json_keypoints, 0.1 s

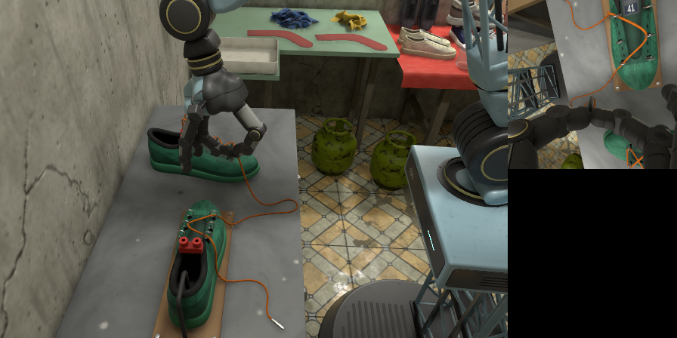R 580 84 201, -26 13 -96, 94 -18 -28, 0, tips 0 -14 158, 30 95 176, 0 7 160, -30 98 176. Camera 481 700 701, 7 -75 -65, -99 -10 1
{"arm": {"points": [610.7, 68.1, 315.6, 570.4, 85.5, 203.5, 589.3, 82.0, 198.0], "thumb": [0.0, -13.7, 157.7], "index": [30.3, 95.1, 175.9], "middle": [0.0, 6.7, 160.1], "ring": [-30.3, 97.7, 175.5]}}

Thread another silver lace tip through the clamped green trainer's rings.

{"arm": {"points": [670.3, 82.2, 304.8, 627.6, 96.3, 193.0, 647.3, 94.7, 187.2], "thumb": [0.0, -10.3, 155.7], "index": [30.3, 94.8, 176.0], "middle": [0.0, -0.4, 155.8], "ring": [-30.3, 97.9, 175.4]}}
